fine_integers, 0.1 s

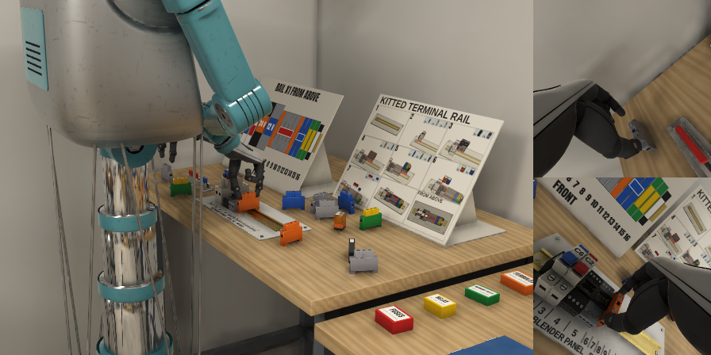R 327 48 875, 0 -2 -100, 100 -1 0, 22, tips 15 21 124, 15 71 126, 6 45 63. L 269 422 895, -1 0 -100, 6 -100 0, 30, tips 15 -16 124, 15 -78 125, 6 -43 74. Base. Camera -498 -1468 1402, 48 83 -27, 87 -50 0
32652,4762,87479,22273,21973,-233,2161,1524,2125,12395,1499,7111,12574,647,4460,6318,26890,42228,89459,31390,877,-115,2971,1535,-1575,12421,1522,-7750,12509,621,-4343,7403,0,0,0

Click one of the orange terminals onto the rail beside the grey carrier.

32633,4718,87485,22271,21960,-271,2372,1524,1925,12395,1499,7311,12473,649,4468,6318,26978,42173,87759,31366,877,-107,1908,1535,-2775,12321,1622,-6550,12409,621,-4343,7203,-7,4,-1
